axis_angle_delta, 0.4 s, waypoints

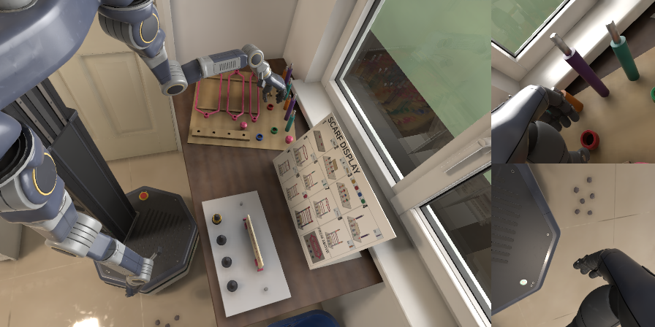R 66 -224 464, -81 12 -58, 50 -38 -78, 96, tips 15 -12 123, 21 106 124, 4 106 125, -13 107 122, -28 104 102. L 451 539 800, 1 0 -100, -95 -31 0, 38, tips 15 -21 124, 21 -73 125, 4 -73 125, -12 -74 122, -27 -76 109. Base. Camera 425 -333 1656, -1 53 -85, 97 22 12

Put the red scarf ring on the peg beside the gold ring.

right position: 0.0 0.0 0.0; thumb: 0.0 0.0 0.0
left position: 0.0 -0.3 -3.6; rotation: 0.15 0.99 -0.03 0.8; gripper: 3.8; thumb: 0.0 0.0 0.0; ring: 0.0 0.0 0.0; little: 0.0 0.1 0.0
base: 0.0 0.0 0.0
